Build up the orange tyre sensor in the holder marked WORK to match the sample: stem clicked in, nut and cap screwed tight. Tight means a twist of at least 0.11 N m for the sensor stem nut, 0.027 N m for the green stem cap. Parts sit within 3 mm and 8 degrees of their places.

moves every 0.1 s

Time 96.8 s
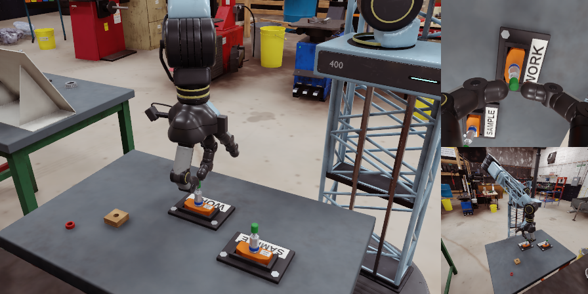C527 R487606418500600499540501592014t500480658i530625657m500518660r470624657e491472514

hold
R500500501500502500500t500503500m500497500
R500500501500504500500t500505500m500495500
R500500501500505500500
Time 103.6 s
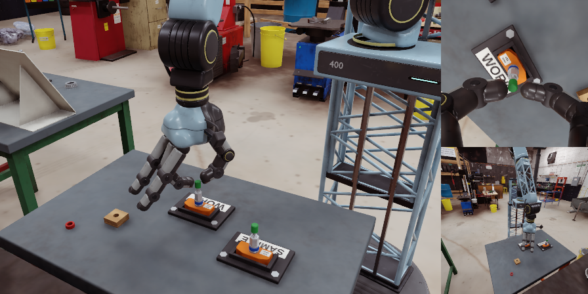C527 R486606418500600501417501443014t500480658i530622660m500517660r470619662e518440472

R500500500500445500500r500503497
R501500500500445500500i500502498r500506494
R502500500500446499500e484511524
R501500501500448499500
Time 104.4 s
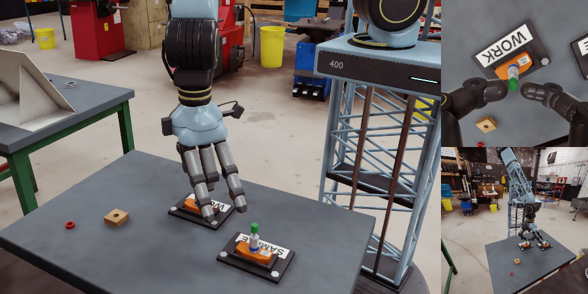C527 R487606418499600500545501410014t500480658i530625657m500517660r470619662e506449490

R501500501500452500500
R500500501500453500500
R500500500500454500500e488516519
R500500500501454500500
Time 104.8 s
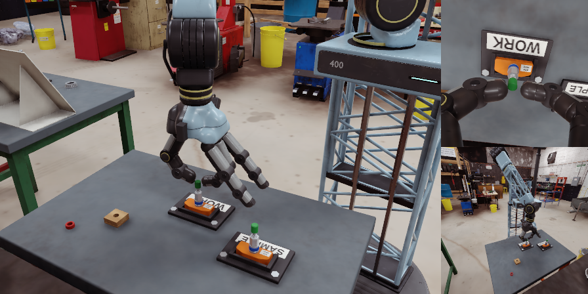C527 R487606418499600500594501467014t500480658i530625657m500517660r470619662e500455499

R500500501500455500500
R500500501500456499500e490516517
R500500501500456499500
R499501500500456500500e490517516
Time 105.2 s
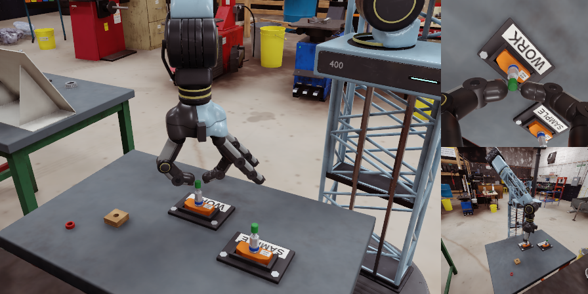C527 R487606418499600499595501531014t500480658i530625657m500517660r470619662e496461506

R499500500500456500500
R500500501500456500500
R499500500500457500500e492516513
R500501500500458500500
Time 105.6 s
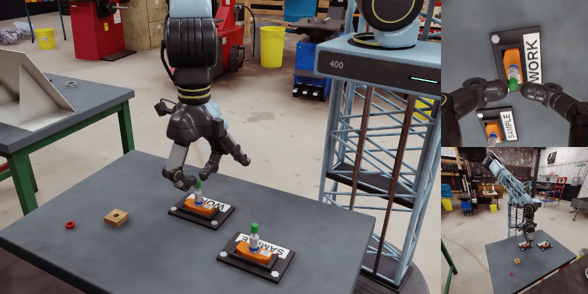C527 R487606418499600499559501581014t500480658i530625657m500517660r470619662e493468512

R499500500500468500500
R500500500500485500500
hold
R500500500500500500500
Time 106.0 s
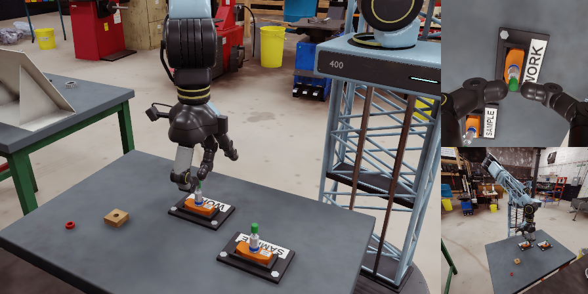C527 R486606418500600499540501592014t500480658i530625657m500517660r470619662e491470514

hold
hold
R500500500500501500500
R501500500500502500500t500504500m500496500
R501500500500504500500t500505500m500495500
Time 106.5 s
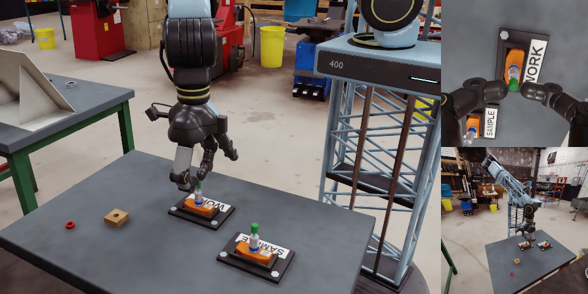C527 R486606418500600499541501591013t500480658i530625657m500517660r470619662e491470514

R501500500500505500500t500505500
R500500500500505500500t500504500m500495500
R500500500500506500500t500499500m500499500
R500500500500509500500t500501499i500498502m500496498r500505496e500500499
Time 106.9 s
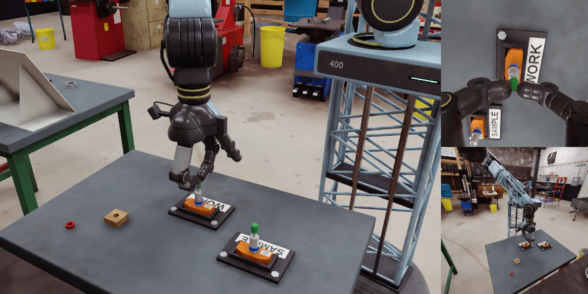C527 R487606418500600499548501588006t500484658i530625657m500513661r470619662e492469513

R500501500500519500500t500502498i500495505m500495497r500503498
R501501500500530500500t500503498i500494505r500500499
R501500499500538500500r500498502e506487489
R501501499500541500500i500498501r500496503
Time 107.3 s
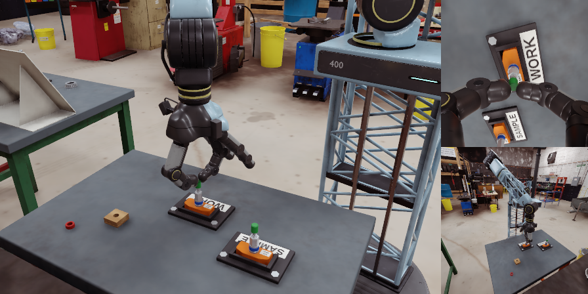C527 R487606418499600499578501563005t500484658i530616664m500512660r470619661e493466510

R500501500500543500500i500501499r500493505e508486486
R501501500500544500500t500504498i500502498m500495498r500495504e508486486
R501501499500545501500i500502498m500494497r500494504
R500501499500546500500t500505498i500502499m500493497r500494504e509486484
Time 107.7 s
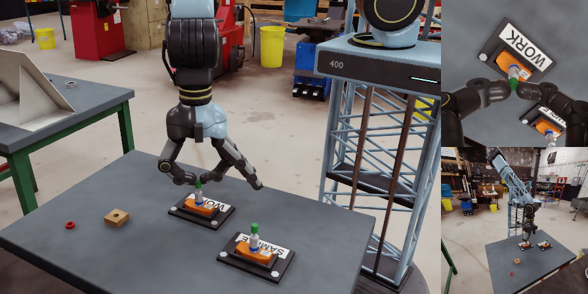C527 R487606418499600499600501505005t500484658i530612668m500512659r470613666e497459504

R500501499500545500500i500502499m500492497
R500501500500545500500t500506497i500501499m500492496r500494504e509487484
R501501499500546500500m500491496r500494504
R500501499500547500500t500507496i500498501m500490495r500494504e510487482
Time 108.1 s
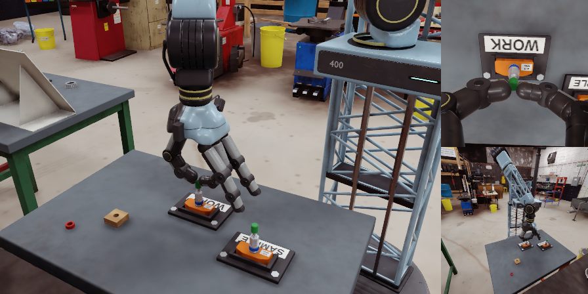C527 R487606418499600500582501442005t500484658i530610669m500512660r470606671e501453497

R500501499500548500500
R500501499500549500500i500501499m500489494r500497502
R500501499500549500500e512488480
R500501499500549500500
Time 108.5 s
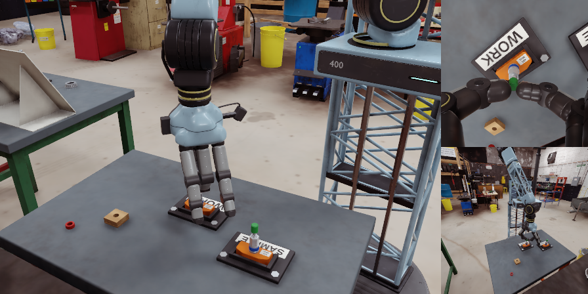C527 R487606417499600501525501403005t500484658i530604673m500512660r470602674e507448488

R500501500500549500500i500504498
R500501499500550500500e513490479
R500501499500551500500
R499501500500553500500
